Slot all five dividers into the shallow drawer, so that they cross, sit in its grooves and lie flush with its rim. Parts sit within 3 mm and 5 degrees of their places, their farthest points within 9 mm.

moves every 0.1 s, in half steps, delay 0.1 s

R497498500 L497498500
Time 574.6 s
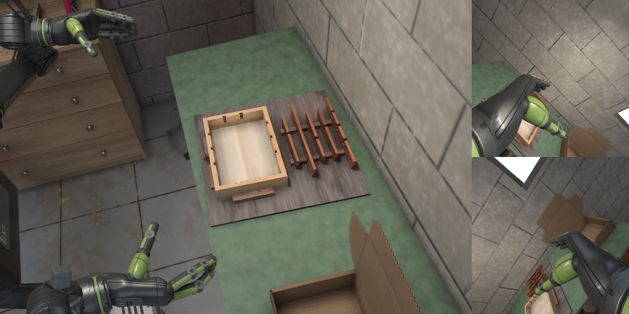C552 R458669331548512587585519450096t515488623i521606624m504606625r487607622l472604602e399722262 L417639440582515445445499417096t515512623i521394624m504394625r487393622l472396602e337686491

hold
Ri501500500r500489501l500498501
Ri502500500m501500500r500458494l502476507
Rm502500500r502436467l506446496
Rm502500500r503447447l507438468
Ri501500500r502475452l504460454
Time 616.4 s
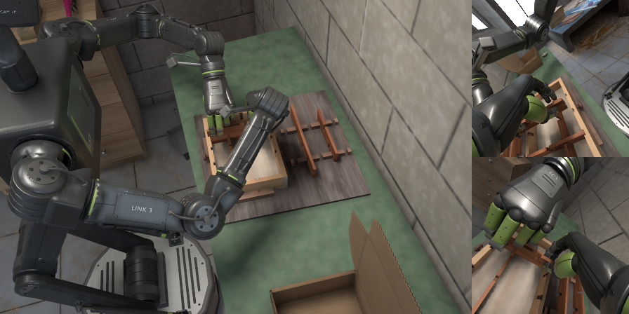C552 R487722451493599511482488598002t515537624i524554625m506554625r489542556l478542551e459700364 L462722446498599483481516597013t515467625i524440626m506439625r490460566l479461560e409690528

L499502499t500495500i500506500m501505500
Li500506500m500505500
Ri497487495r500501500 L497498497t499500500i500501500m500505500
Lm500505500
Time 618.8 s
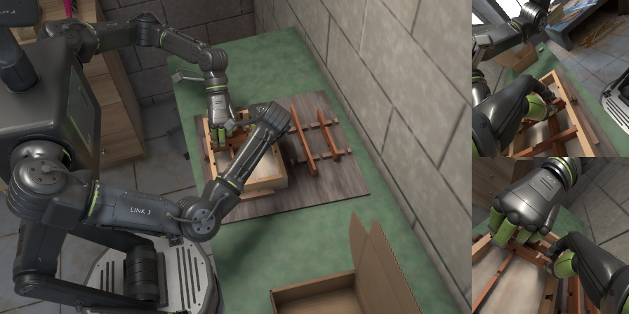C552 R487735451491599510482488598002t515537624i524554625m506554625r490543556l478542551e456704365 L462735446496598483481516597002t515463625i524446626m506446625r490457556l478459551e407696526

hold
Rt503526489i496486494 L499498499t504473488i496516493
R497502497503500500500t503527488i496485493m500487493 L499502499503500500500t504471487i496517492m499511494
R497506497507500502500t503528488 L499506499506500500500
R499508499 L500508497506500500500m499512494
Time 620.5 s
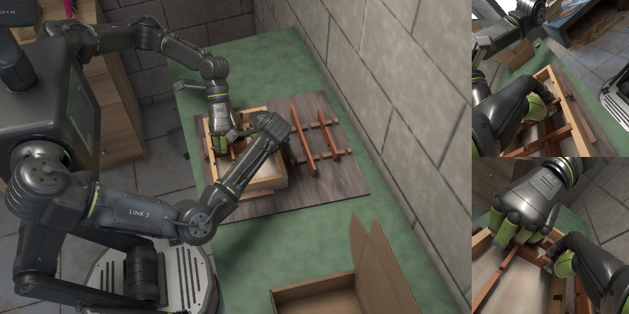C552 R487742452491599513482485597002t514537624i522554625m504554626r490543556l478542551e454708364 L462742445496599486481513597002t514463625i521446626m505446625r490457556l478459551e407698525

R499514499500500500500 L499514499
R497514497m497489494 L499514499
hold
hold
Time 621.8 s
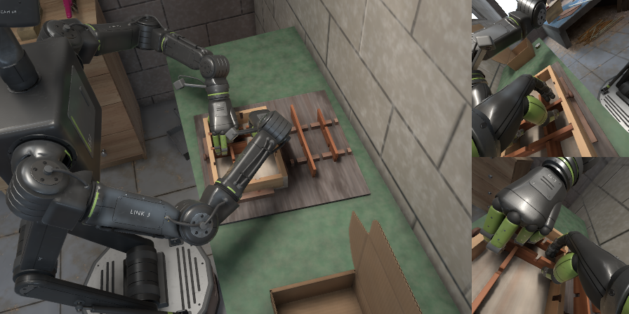C552 R487740452490599513482485597028t515525624i523567625m508569624r490542559l478540553e454707364 L462739446496599486481513597027t515475624i522432625m506432625r490460559l479461554e407697525

R505458431r500498504l501499505 L503464570496470498500r500501505l500499503e446464548
R507476408t500501500r500500502l501499504 L503480591495460497500
R506486396r500500502 L506492597495454497500r500500502l500500502
R498488392503500500500r500500502 L523498589493448495500r500500501l500500502
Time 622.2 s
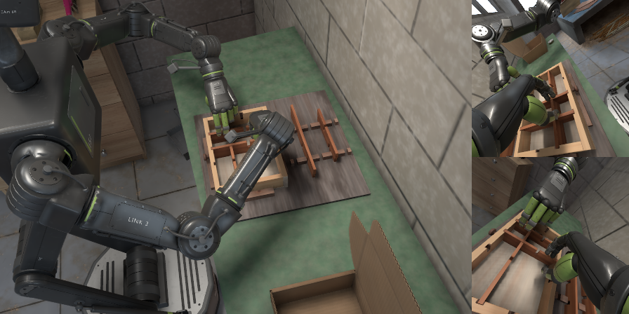C552 R489731439491599513482485597027t515526624i524568625m506568625r490540564l479539559e456705353 L463731459501599483462516591026t515474625i523433625m506432625r490460565l479460558e396690534

R486482397 L548500572493446495500
R466472407 L573500542495446494500l500500501
R446462422 L590498517499448493500
R433458437501498501500 L598498496499450493500
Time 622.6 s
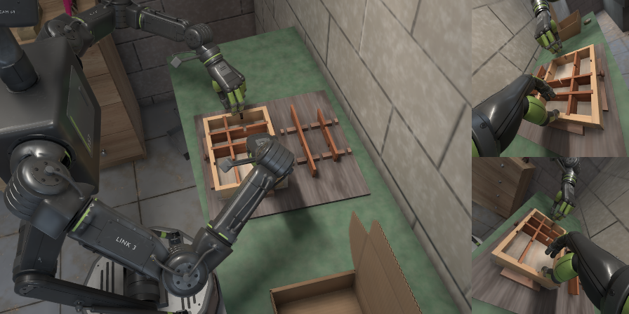C552 R486727417492599515482484597026t515526624i524568625m506568625r490540566l479539559e450706334 L473731475512597480430522568026t515474625i524433625m506432625r490460566l478460559e387687538

R428456449 L604496488498452491500
R438462464501500501500 L603496483499454490500
R453472475 L603494483500454492500
R475484487 L603494483500452492500
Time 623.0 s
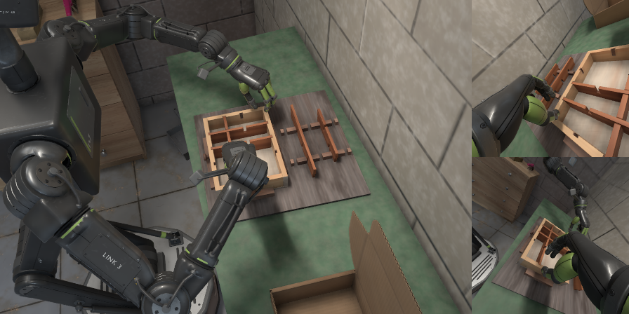C552 R472718405492598515481483597026t515526624i524568625m506568625r490540566l479539559e444706320 L495731474523596485412527540026t515474625i524433625m506432625r490460566l478460559e399694531

L603496483500452492500
L602498482500454492500
L600498483498454491500
L592504483499458493500e569514409
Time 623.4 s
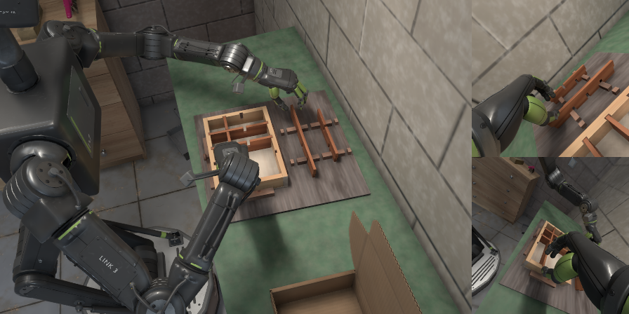C552 R469717403491598515481483597026t515526624i524568625m506568625r490540566l479539559e443705318 L518731472531595493405532508026t515474625i524433625m506432625r490460566l478460559e414703515

L577512485502464493500e559504416
R497498500 L552522489502476493500
L526526493502486496500
L507520496
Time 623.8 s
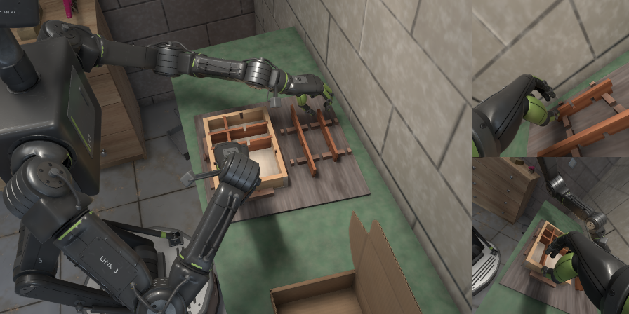C552 R469717403491598515481483597026t515526624i524568625m506568625r490540566l479539559e442705318 L535734470536593500408536483026t515474625i524432625m506432625r490460566l478460559e426705499

L500506497
R497498500
hold
hold
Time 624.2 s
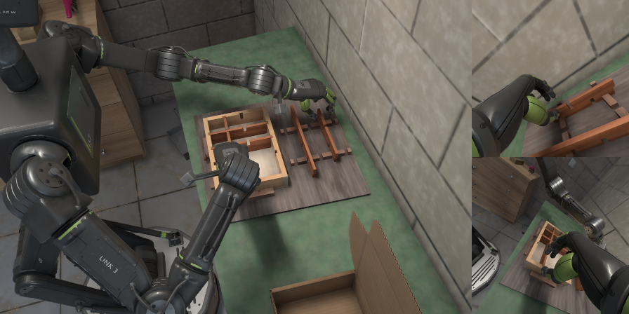C552 R469717403491598515481483597026t515526624i524568625m506568625r490540566l479539559e442705318 L536737469537593502409536481026t515474625i524433625m506432625r490460566l478460559e427706496

hold
L499498501
hold
R498498504
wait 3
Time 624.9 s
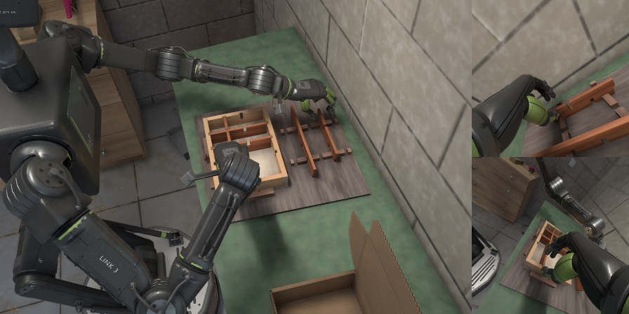C552 R469717404491598515481483597026t515526624i524568625m506568625r490540566l479539559e443705319 L537737469537593502409536481026t515474625i524433625m506432625r490460566l478460559e427706496

L500510500497500508500t500494499i500504500m500504500
L501522499495500515500
L503524497496502520500t500495500i500505500m500504500
L501520499496502522500t500497500i500505500m500504500
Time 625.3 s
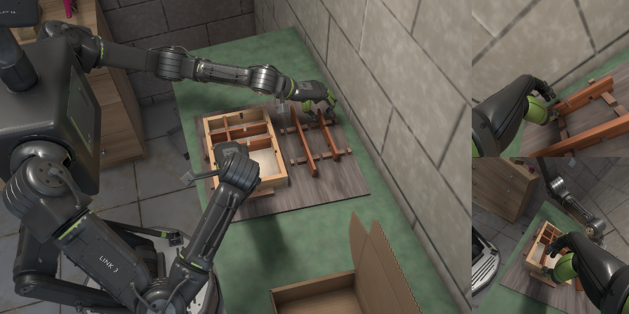C552 R469717404491598515481483597026t515526624i524568625m506568625r490540566l479539559e443705319 L537740469531595500407531480020t515470624i524435625m506435625r490460566l478460559e428705495

L501512501496502520500t500498500i500505500m500504500
L500506500498502513500t500496500i500505500m500504500
L497500500i500505500m500504500
L497496500499500501500t500497500i500505500m500504500
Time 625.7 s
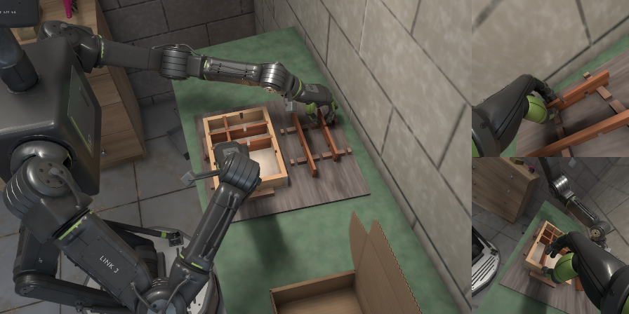C552 R469717404491598515481483597026t515526624i524568625m506568625r490540566l479539559e443705319 L537744469518598497403517481011t515467624i524441625m506440625r490460566l478460559e432702492

Lt500496500i500505500m500504500
Lt500496500m500505500
Lt500501500i500500499m500505500
Lt500498499i499503499m500501500
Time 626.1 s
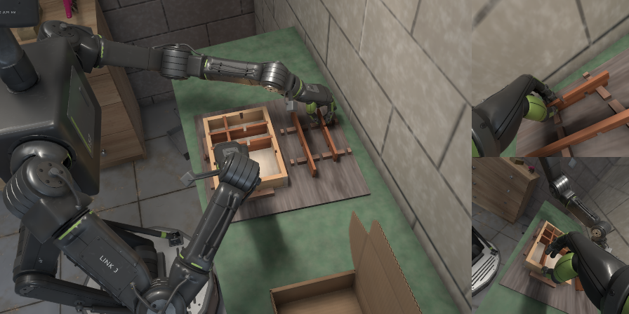C552 R469717404491598515481483597026t515526624i524568625m506568625r490540566l479539559e442705318 L537744469517598497403516481005t515465625i524445626m507444625r490460566l478460559e433701492

Lt501488496i499507498m499503498r500500499l501500499
Lt502478492i498510497m499506496r500500497l501500497
Lt503474490i497513495m499510495
Lm499510495r500500497
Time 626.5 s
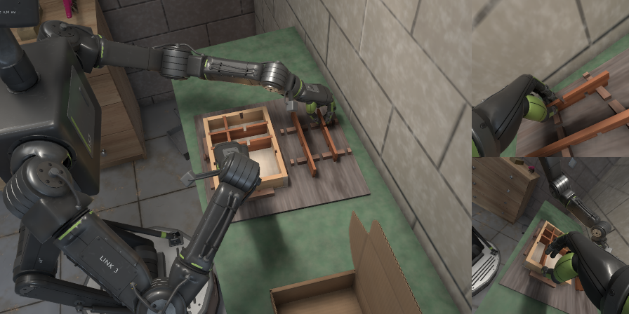C552 R469717403491598515481483597026t515526624i524568625m506568625r490540566l479539559e442705318 L537744469517598497403516481003t515464624i524446626m506445625r490460565l479460558e433701492

L497500503i497514494r500500497l500500498
L497500505l500500498
Lm500510494r500500497l501499498
Lt502476490r500500497l501499498
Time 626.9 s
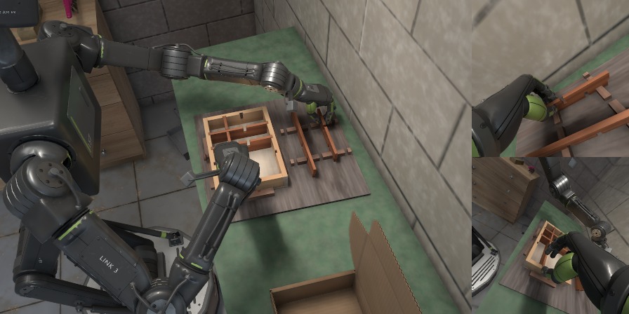C552 R469717403491598515481483597026t515526624i524568625m506568625r490540566l479539559e442705318 L537744469517598497403516481002t516463624i525446626m505446625r490460561l479460555e433701492

hold
Lm499509495r500499497l500500498
L496492501
L496480501
L499464501i495514494r499499499l500499499
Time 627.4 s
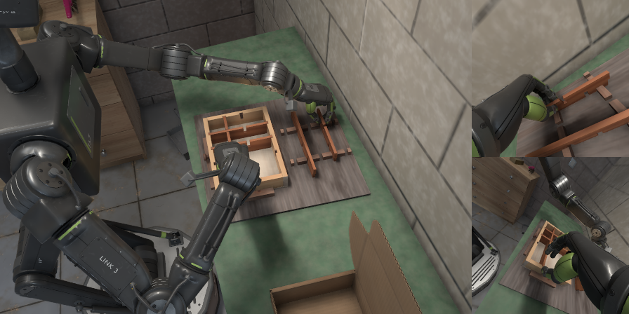C552 R469717403491598515481483597026t515526624i524568625m506568625r490540566l479539559e443705319 L537743469517599497403516481002t516463624i526446626m506446625r491459557l479459552e432701492

L499450501496500498500
L497436503493500498500
L496422504492500500500t503476490m500510495r500498499
L489416499492508500500e504472526
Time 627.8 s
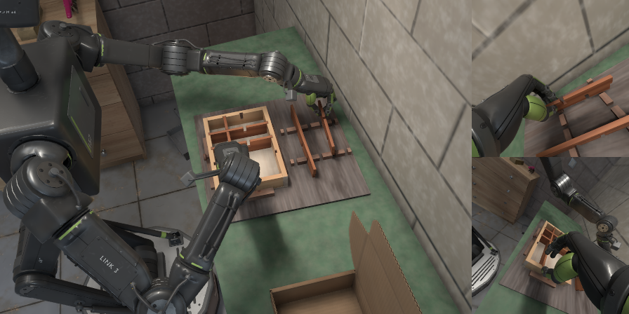C552 R469717404491598515481483597026t515526624i524568625m506568625r490540566l479539559e443705319 L537734470518598494403516481002t515463624i525447626m505445625r490458556l478459552e433699494

L475426493492520500500e495478537
L457448485494534500500
L439476474497548500500
R497498508 L430498466499556501500
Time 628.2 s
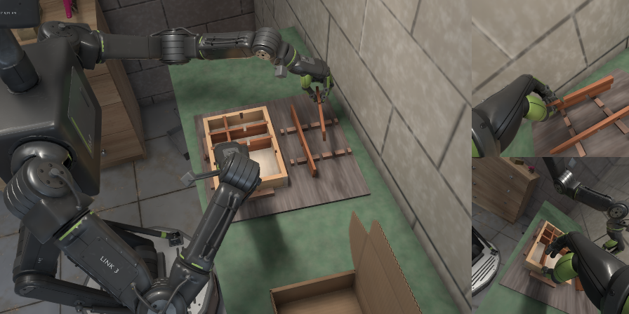C552 R469717403491598515481483597026t515526624i524568625m506568625r490540566l479539559e443705319 L532719468517598487402516494002t515463624i525447625m506445625r490457556l478458551e432695502

R495498521 L431504462499560501500
R492496534 L437502460500560500500
R489496542500500497500 L443500460499560499500
R487496549 L444502459500560500500
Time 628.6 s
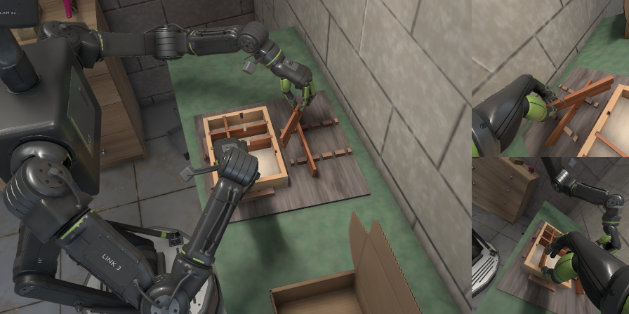C552 R468717408491598515481483597026t515526624i524568625m506568625r490540566l479539559e444706321 L518719459510598481408516535002t515463624i525447625m506445625r490457556l478458551e426697509

R487496554 L444502456501560499500
R487496554 L444504456503560497500
R486496553 L447506456502560496500
R487496552 L449508455502560496500t505476490i495514494
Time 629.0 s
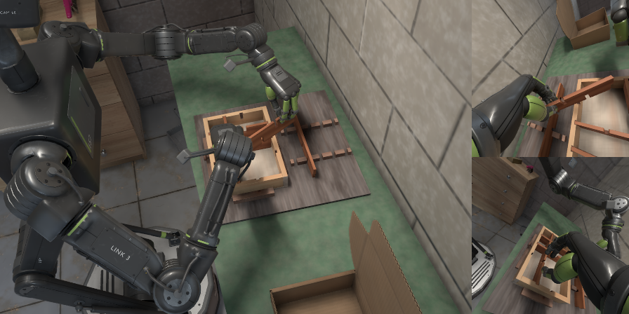C552 R466716419492598515481483597026t515526624i524568625m506568625r490540566l479539559e448707330 L506720450503598480432517572002t515463624i525447625m506445625r490457556l478458551e425698509

R489496548 L447510453503558495500
R491496541 L453508459503552495500
R493496531500500497500 L459506466502542496500
R493498519 L473502479500526497500
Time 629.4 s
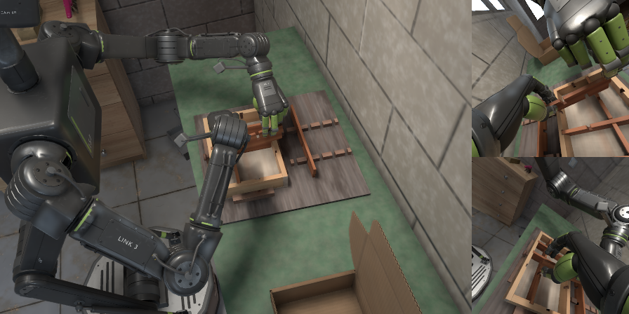C552 R464716429492598515481483597026t515526624i524568625m506568625r490540566l479539559e451708339 L495722441499598482469517594002t515463624i523447626m506445625r490457556l478458551e427699505

R495498510 L485500489501512499500
L495498497500504500500i497515493m500509496
hold
hold
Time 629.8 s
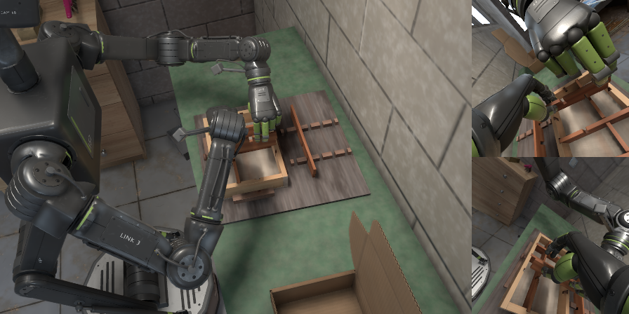C552 R463715432493599515481483597026t515526624i524568625m506568625r490540566l479539559e452708341 L492722438499598483481517597002t515463624i523447626m506445625r490457556l478458551e428699504

hold
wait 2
R497498497
hold
hold
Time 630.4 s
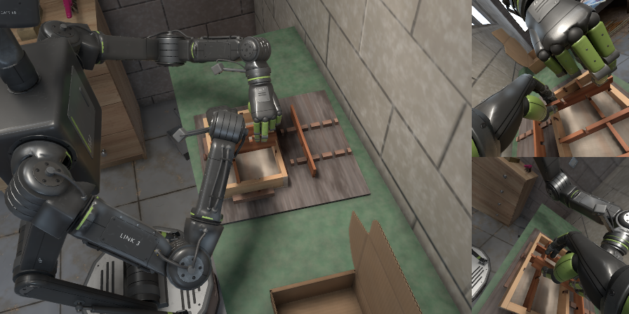C552 R463716432493599516481483597026t515526624i524568625m506568625r490540566l479539559e452708341 L492723438498598482481517597002t515463624i524447626m507445625r490457556l478458551e428699504

hold
R497512497t500504500i500495500m500495500 L499496496508494503500
R497526497 L498496491514488506500
R497530497501500501500t500504500i500495500m500494500 L496496493512488505500
R499526499t500504500i500495500m500494500 L498496494508492503500
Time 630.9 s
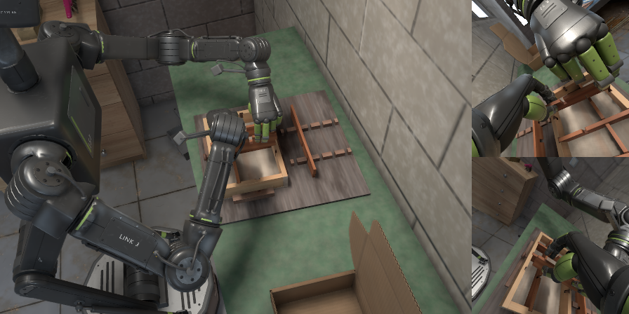C552 R463718432493599516481483597020t515529624i524564625m506564626r490540566l479539559e450709340 L492722437496599487477511597002t515463624i524447626m507445625r490457556l478458551e429698503

R499518499t500504500i500495500m500494500 L497496497504496502500
R499508499t500504500i500495500m500494500
R499502499t500504500i500495500m500494500
Rt500504500i500495500m500494500
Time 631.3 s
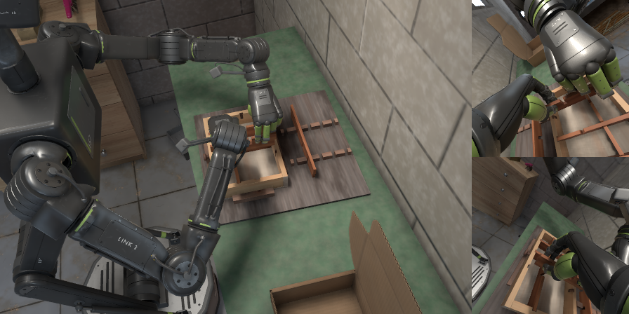C552 R463723431492598516481483597010t515533624i524559625m506557626r490540566l479539559e448711339 L492722437495599491473507596002t515463624i524447626m507445625r490457556l478458551e430697503

Rt500504500i500494500m500497500
R497498500t500501500m500498499
Rt501510497i499496498m499494497r500501499l500500499
Rt502519492i498493496m499490494r500500497l500500498
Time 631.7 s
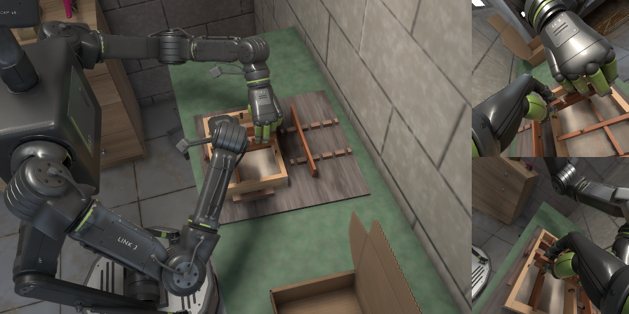C552 R463723431492598516481483597005t515534625i524554626m507554626r490540566l479539559e448711339 L492722437495599491473507596002t515463624i524447626m507446625r490457556l478458551e430697503

Rt503526489i497491495m499488493l501500497
Ri497490495r500500497
Ri497489496m498487494r500500497l501501497
Rr500500497
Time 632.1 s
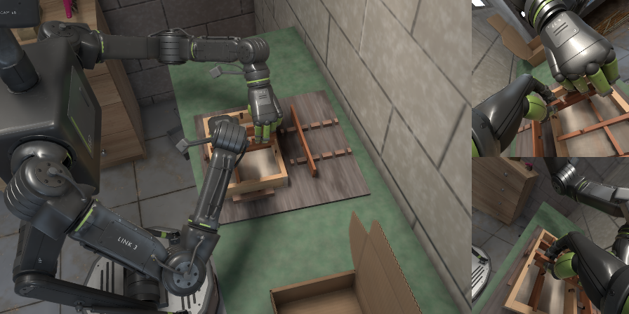C552 R463723431492598516481483597002t515537624i524554625m508554625r490540563l479539557e448711339 L492722437495599491473507596002t515463624i524447626m507446625r490457556l478458551e430697503

R497500500r500500497l500500498 L497500500
R499510501499502501500m501487493r500501497l500500498 L497512500
R499522501 L497524500500502503500
R499528501500502503500 L497530500500504503500
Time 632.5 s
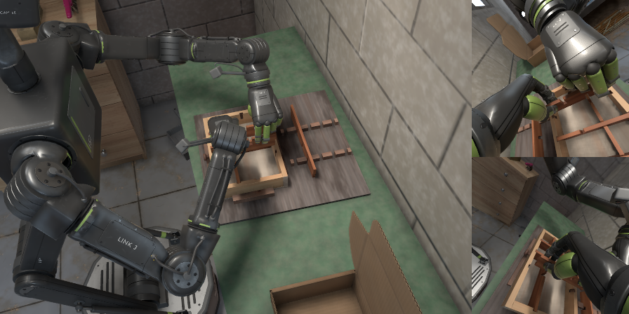C552 R463724432492598516481483597002t515537624i523554625m505553626r490540559l479540554e448711339 L492723437495599491473507596002t515463624i524447626m507446625r490457556l478458551e430697503

R499528501500502503500t502524490r500501498l500501498 L499528499
R497526500499502501500 L499526499
R497526500 L497524500499500501500
R497524500r499501499l500501499 L499522501
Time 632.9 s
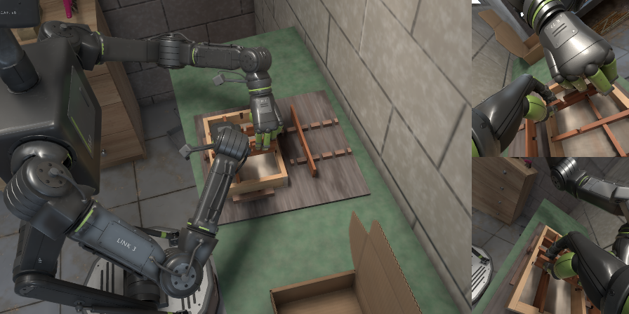C552 R463730432490598515483483597002t516536624i524553625m509553626r490541557l478541552e446714339 L492730437494599491474507596002t515463624i524447626m507446625r490457556l478458551e429700502

R497522500 L499520501500500500500
R497522497 L497516500
R497518497 L499510499
hold
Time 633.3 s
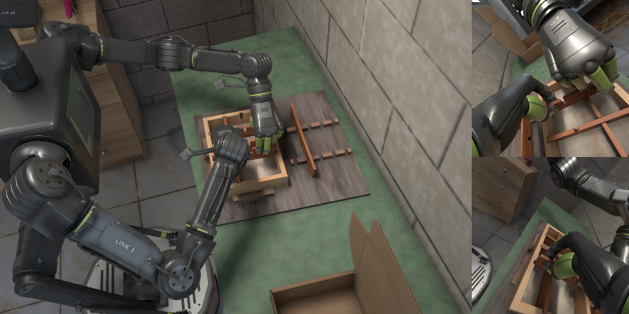C552 R463733432490598516483483597002t516536624i524553625m509553626r490542556l478542551e445715338 L491734437493599490474508596002t515463624i524447625m507446625r490457556l478458551e428702501

hold
hold
R499508499t502526489i498489495m496486492r500501499 Lt505474489i496515493m498510495
R499512499500500497500t503527488i497488495m496485492 L499504501501500499500t505472488i496516493
R499516499502498496500 L499506501502498496500i497516492e498496507
